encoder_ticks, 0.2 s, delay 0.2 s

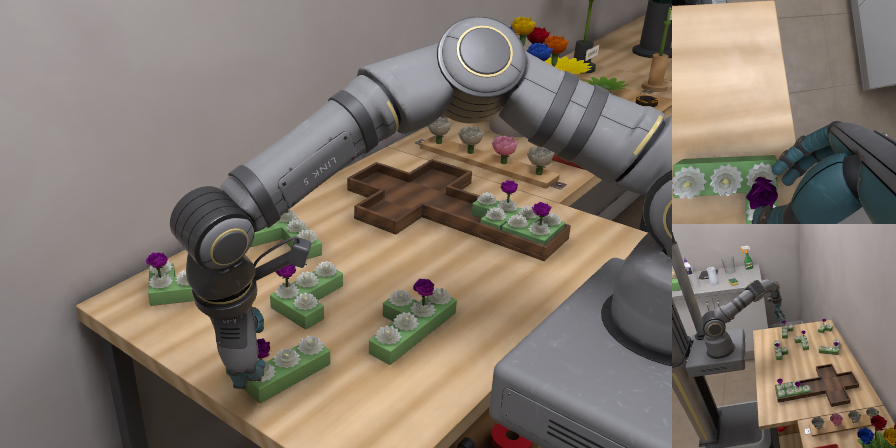R joints -15 62 53 77 119 -75 133, 422 293 81, 44 -63 -64, -36 53 -77, 30, tips 12 18 105, 18 61 106, 4 61 105. Torso joints 542. Base. Camera -125 756 647, 58 -64 -49, -75 -67 -1
1878,2749,2656,2928,3400,1197,3560,30,12,18,105,18,61,106,4,61,105,542,0,0,2048

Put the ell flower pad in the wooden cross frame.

1896,2757,2646,2939,3392,1218,3553,30,12,18,105,18,61,106,4,61,105,542,0,0,2048
